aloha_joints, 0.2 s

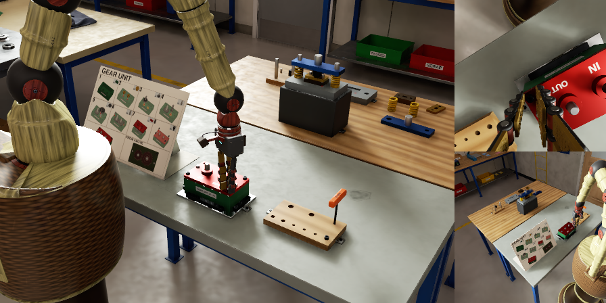R joints 32 21 45 94 0 20 -10, 444 -258 98, 1 0 -100, 39 92 0, 19. Torso joints 415. Base. Camera -575 -1124 981, 66 56 -50, 65 -76 0
[0.559, 0.360, 0.780, 1.649, 0.007, 0.342, -0.166, 0.14, 0.415, 0.000, 0.000, 0.000]

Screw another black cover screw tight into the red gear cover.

[0.560, 0.357, 0.779, 1.649, 0.014, 0.348, -0.478, 0.14, 0.415, 0.000, 0.000, 0.000]
